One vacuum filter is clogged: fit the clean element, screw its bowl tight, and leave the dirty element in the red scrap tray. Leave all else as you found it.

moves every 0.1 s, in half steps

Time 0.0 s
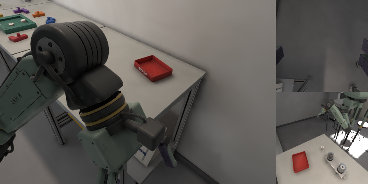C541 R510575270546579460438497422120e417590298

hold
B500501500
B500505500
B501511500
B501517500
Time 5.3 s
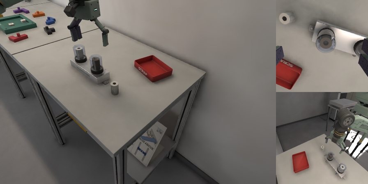C541 R458574400504600496411505544120e381545362

R486500539509532506500e514490501
R494500520507554503500e506490499
R498500508504580502500e500480493
R500500500503598501500
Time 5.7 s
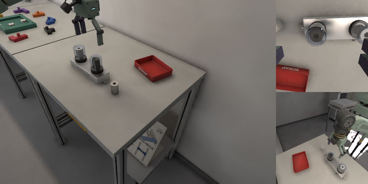C541 R456574405500600500434500575120e382543362

R500500500500600500500e497504499
R500500500500600500500
R500500500500600500500e500498500
R500500500500600500500e498490497
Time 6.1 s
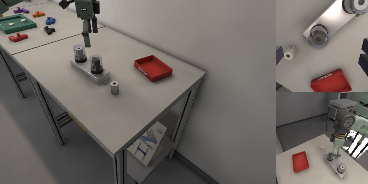C541 R456574405500600500500500600120e382544362

R500498500500600500500
R500500500500602500500e501508502
R500502500500602500500e500504500
R500500500500602500500e497488495
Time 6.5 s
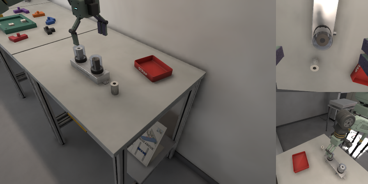C541 R456574405500600500559500581120e383544362

R500500500500600500500
R500500500502600499500e498502501
R500502500502596499500
R500500500501562502500
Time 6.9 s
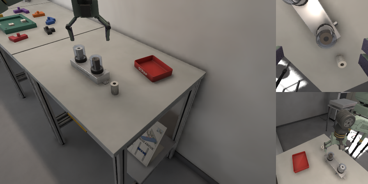C541 R456574405500600500599500515120e382544362

hold
R500500500500504500500
hold
hold
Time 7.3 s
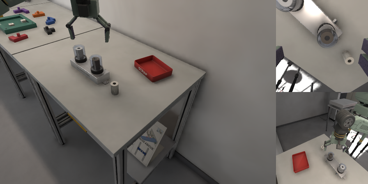C541 R456574405500600500600500504120e383545363

R507512496500508500460
R514526492500520500460e499496498
R516542492500530500460e496494498
R511550495500536500460e491508501
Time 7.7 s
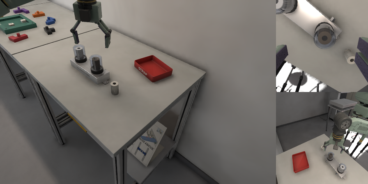C541 R458578404500600500600500492106e382544362

R507558496500540500460e491528508
R503560498500540500467e489536509
R502560499500540500500e488534507
R502558499500540500500
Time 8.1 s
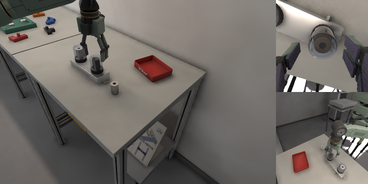C541 R459590403500600500593500464070e380550364

R500550500500534500500
R500540500499526498500
R500522500500516500500
R500508500500506500500
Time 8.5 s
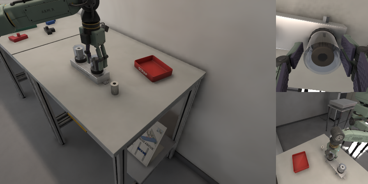C541 R459599403500600500585500447064e379556365

hold
R500500500500498500478
R500500500
hold
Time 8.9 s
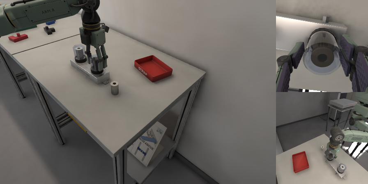C541 R459599403500600500585500447057e379556365

hold
hold
hold
hold
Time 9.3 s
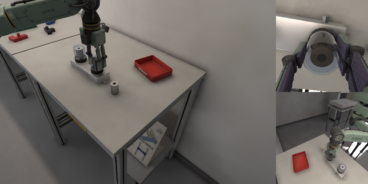C541 R459599403500600500585500447050e379556365

hold
R498500501500488500490
R498500501500470500500
R498500501500446500500e499492498
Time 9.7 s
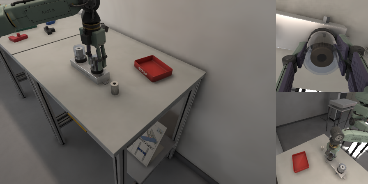C541 R459599403500600500589500454050e379556365

R498500501500426500500
R498500501500406500500e498486497
R498500501500392500500e497482495
R498500501500384500500
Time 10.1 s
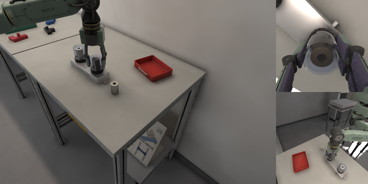C541 R459599403500600500599500513050e379553364

R498500501500382500500e497482495
R498500501500384500500
R498500501500384500506e497482495
R498500501500384500500
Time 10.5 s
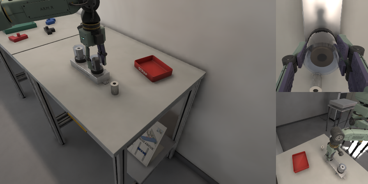C541 R459599403500600500558500581050e379550364

R498500501500382500500e498476492
R498500501500384500500
R499500503500384500500e500476493
R499500503500384500500
